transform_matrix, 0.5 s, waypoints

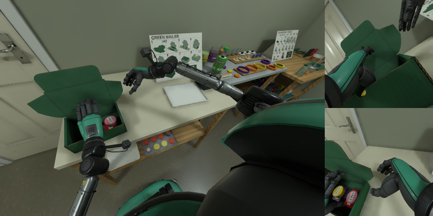R 555 -128 155, -1 70 -71, 100 0 -1, 60, tips 15 10 125, 21 84 125, 4 84 125, -12 85 121, -27 87 109. L 510 35 69, 80 -8 -60, -59 6 -80, 96, tips 15 36 107, 21 -130 107, 4 -130 108, -13 -131 104, -31 -125 83. Base. Head -30 42. Camera 129 -42 484, 55 -37 -75, -50 -87 7
right matrix: 0.001 1.000 -0.008 0.555 0.710 0.005 0.704 -0.128 0.704 -0.007 -0.710 0.155; gripper: 0.060; thumb: 0.015 0.010 0.125; index: 0.021 0.084 0.125; middle: 0.004 0.084 0.125; ring: -0.012 0.085 0.121; little: -0.027 0.087 0.109
left matrix: -0.102 -0.593 0.799 0.510 -0.995 0.064 -0.080 0.035 -0.004 -0.803 -0.596 0.069; gripper: 0.096; thumb: 0.015 0.036 0.107; index: 0.021 -0.130 0.107; middle: 0.004 -0.130 0.108; ring: -0.013 -0.131 0.104; little: -0.031 -0.125 0.083
base: 0.000 0.000 0.000
head: -0.524 0.734

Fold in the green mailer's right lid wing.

right matrix: 0.001 1.000 -0.008 0.517 0.711 0.005 0.703 -0.083 0.703 -0.006 -0.711 0.157; middle: 0.003 0.084 0.125
left matrix: -0.099 -0.582 0.807 0.510 -0.995 0.063 -0.077 0.036 -0.006 -0.811 -0.585 0.066; thumb: 0.013 0.038 0.105; little: -0.030 -0.125 0.083
